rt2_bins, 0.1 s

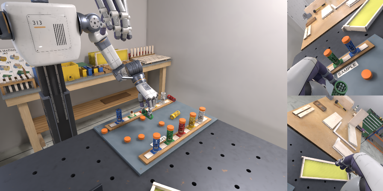R 634 30 1337, 0 0 -100, 100 0 0, 96, tips 15 -12 123, 21 106 124, 4 106 125, -13 107 122, -28 104 102. L 527 245 964, 12 -5 -99, -99 -2 -11, 11, tips 15 -27 124, 16 -62 126, 7 -44 64, -10 -42 57, -21 -41 52. Base. Camera 1039 -214 1378, -69 59 -43, 65 76 1

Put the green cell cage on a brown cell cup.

0 128 128 128 128 128 128 0 128 128 128 128 128 128 128 128 128 128 128 128 128 128 128 116 128 129 104 131 120 255 128 128 128 128 128 128 128 128 128 128 128 128 128 127 127 128 128 128
